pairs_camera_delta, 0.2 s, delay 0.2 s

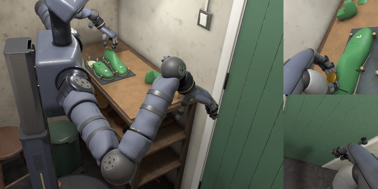R 177 67 981, -5 82 57, 96 -11 25, 96, tips 15 -12 123, 21 106 124, 4 106 125, -13 107 122, -28 104 102. L -202 -297 1840, -5 82 57, -98 -14 11, 17, tips 16 -30 124, 24 -62 125, 6 -63 125, -10 -43 56, -22 -42 51. Base. Camera 925, 5 -82 -57

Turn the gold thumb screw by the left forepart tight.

R: position x=+0 y=+0 z=+0 | L: position x=+0 y=+0 z=+0 rotation rx=+0.0 ry=+0.4 rz=+0.3 grip=+1 thumb thumb_x=+0 thumb_y=+1 thumb_z=+0 index index_x=+0 index_y=-2 index_z=+0 middle middle_x=+0 middle_y=-2 middle_z=+0 ring ring_x=+0 ring_y=+0 ring_z=+0 little little_x=+0 little_y=+0 little_z=+0
